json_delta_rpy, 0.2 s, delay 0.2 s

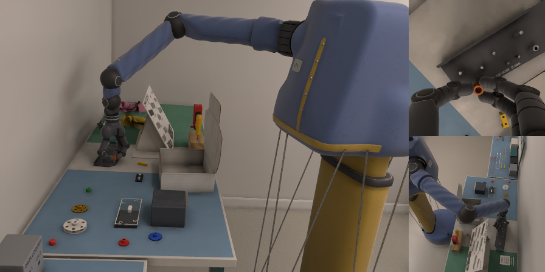R 756 -452 22, -4 -2 -100, -78 -63 4, 8, tips 0 -17 158, 15 14 160, -15 14 160. Camera 839 1090 666, -29 -90 -32, -96 28 8

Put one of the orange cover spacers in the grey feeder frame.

{"arm": {"position": {"x": -0.5, "y": -0.1, "z": -4.9}, "grip": 0.00}}
